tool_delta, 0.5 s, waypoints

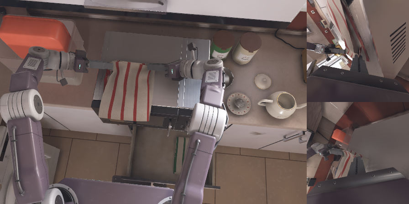R -10 908 461, -82 48 30, 57 63 53, 3. L -178 908 466, 87 48 13, -45 63 63, 3. Camera 2122, 0 95 32, 100 0 0

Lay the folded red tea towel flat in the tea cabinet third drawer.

R508505478500500501525 L491504479498499498525
